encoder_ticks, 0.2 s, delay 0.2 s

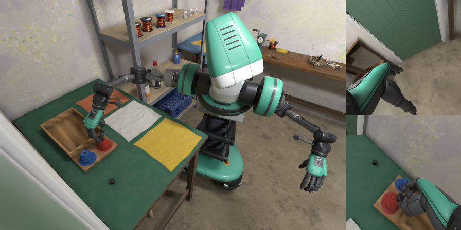R joints 63 86 -23 98 78 -73 18, 575 -483 865, 0 0 -100, 99 -13 0, 4, tips 16 39 122, 27 66 126, 5 50 122, -10 43 56, -22 42 51. L joints -27 19 63 138 68 -76 -20, 311 459 684, 0 0 -100, -100 0 0, 96, tips 15 12 123, 21 -106 124, 4 -106 125, -13 -107 122, -28 -104 102. Torso joints 76. Base. Camera 930 43 1488, -67 -29 -68, -38 92 -1
2767,3026,1786,3168,2938,1218,2248,4,16,39,122,27,66,126,5,50,122,-10,43,56,-22,42,51,1736,2267,2767,3613,2825,1188,1825,96,15,12,123,21,-106,124,4,-106,125,-13,-107,122,-28,-104,102,76,0,0,2048

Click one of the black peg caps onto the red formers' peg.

2759,3031,1783,3170,2940,1229,2250,0,25,67,108,19,35,112,6,50,124,-10,44,55,-22,42,51,1736,2267,2767,3613,2825,1188,1824,96,15,12,123,21,-106,124,4,-106,125,-13,-107,122,-28,-104,102,76,0,0,2048
